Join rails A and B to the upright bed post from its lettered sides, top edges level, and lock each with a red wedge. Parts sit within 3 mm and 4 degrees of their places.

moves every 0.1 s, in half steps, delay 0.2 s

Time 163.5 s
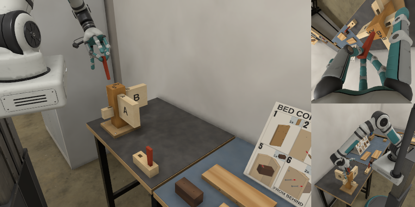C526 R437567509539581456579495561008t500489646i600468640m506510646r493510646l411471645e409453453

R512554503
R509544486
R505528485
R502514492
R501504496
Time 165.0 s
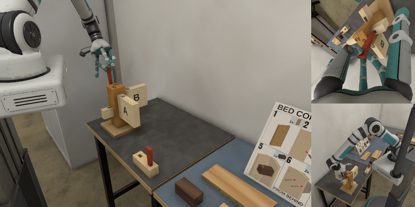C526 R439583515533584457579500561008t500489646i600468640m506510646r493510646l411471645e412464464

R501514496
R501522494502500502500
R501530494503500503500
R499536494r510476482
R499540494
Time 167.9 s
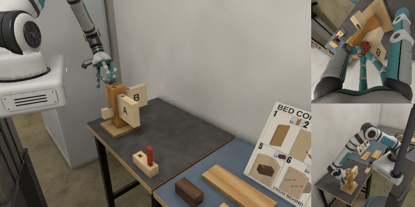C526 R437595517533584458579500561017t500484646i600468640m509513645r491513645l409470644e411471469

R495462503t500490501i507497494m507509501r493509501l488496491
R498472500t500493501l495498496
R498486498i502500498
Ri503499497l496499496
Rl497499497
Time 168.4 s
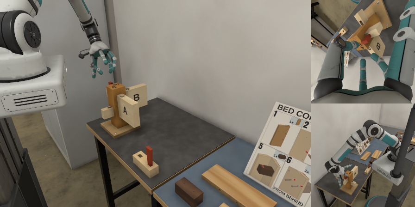C526 R436585519533584458579499561047t500469647i611464631m519525646r481525646l391465633e411467466

hold
B500499500
B500490500
B500475500
B500461501
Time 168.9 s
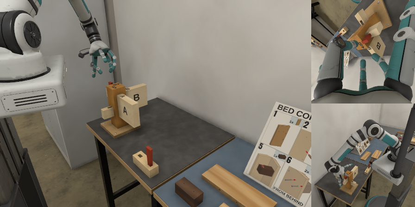C526 R435585519533584457579500561050t500467647i612464630m520527647r480527646l388464630e411467466

B500454501
B501456501
B501468500
B500485500
hold
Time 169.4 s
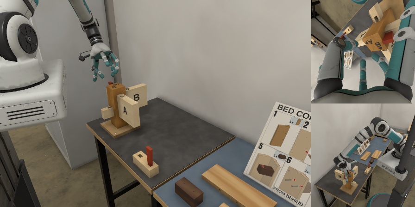C526 R443584497533584458579499561050t500467647i612463630m520527647r480527646l388463630e419467445

hold
hold
hold
hold
hold
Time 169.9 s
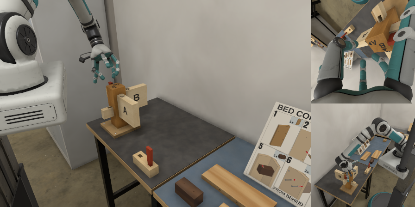C526 R443585498533584457579500561050t500467647i612463630m520527647r480527646l388463630e419467445

hold
hold
hold
R505504479498500498500
R511510459495502493500
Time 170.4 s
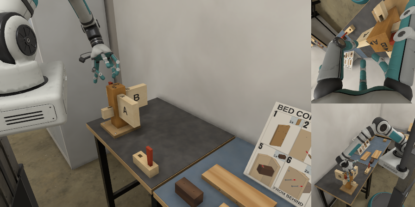C526 R443585497533584458579500561050t500467647i612463630m520527647r480527646l388463630e419467444

R515518444494504490500
R517524432492504488500
R520530420490502488500
R520534412489502487500
R522538411489502487500
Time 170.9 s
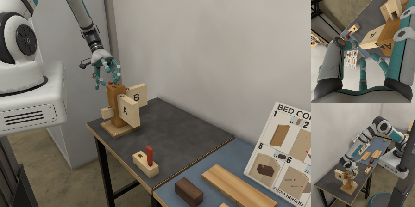C526 R447589486538580453580497560050t500467647i612463630m520527647r480527646l388463630e419466443

R523542413490502490500
R527544414490500490500
R529544414490500492500
R532546419489498493500
R540546423489498493500
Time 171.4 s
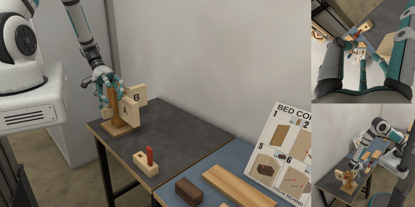C526 R454600462546570445581494559050t500467647i612463630m520527647r480527646l388463630e421468445

R545546426491498496500
R551548429491498496500
R556546435492498498500
R560544442492498500500
R556538451494498499500
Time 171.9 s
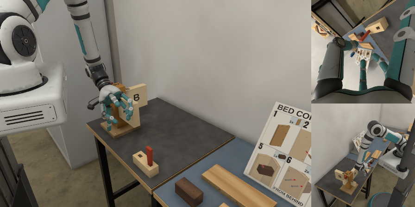C526 R466613441550561439579496561050t500467647i612463630m520527647r480527646l388463630e429477450

R549532462496498499500
R539522472
R529516480498498500500
R515508489
hold
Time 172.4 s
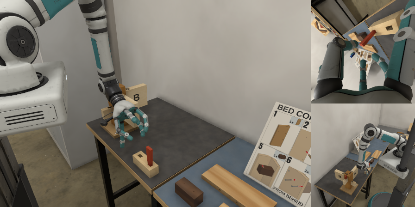C526 R481623429551558436579499562050t500467647i612463630m520527647r480527646l388463630e443487451

hold
hold
R507506489t500502500i501500499m499499500r501499500
R513516478500498502500t500506500m497496500r503496500
R519522469
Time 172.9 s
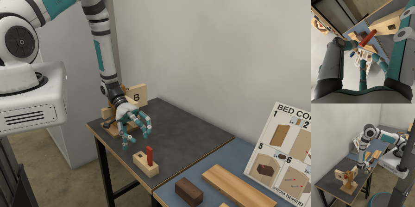C526 R483625428551557436578499562050t500467647i612463630m520527647r480527646l388463630e445488451

R522526466t500506500m497496500r503496500
R521524470t500506500m497496500r503496500
R518518475500498500500t500506500m497496500r503496500
R512512482t500506500m497496500r503496500
R507508487t500506500m497496500r503496500
